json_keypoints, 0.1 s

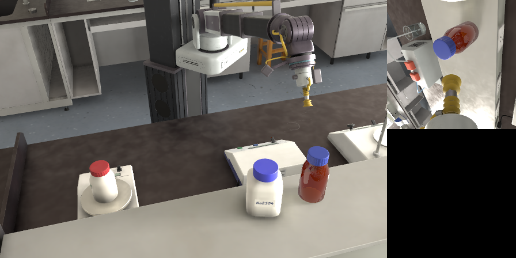R 770 -658 1281, 41 -37 -83, -66 51 -55, 40. Camera 1039 -1507 1837, -49 65 -59, 82 58 -4
{"arm": {"points": [721.4, -613.6, 1380.9, 790.1, -673.9, 1297.6, 750.7, -643.0, 1264.4]}}

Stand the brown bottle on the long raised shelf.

{"arm": {"points": [717.0, -608.7, 1381.1, 787.1, -670.5, 1300.1, 748.3, -640.3, 1265.7]}}
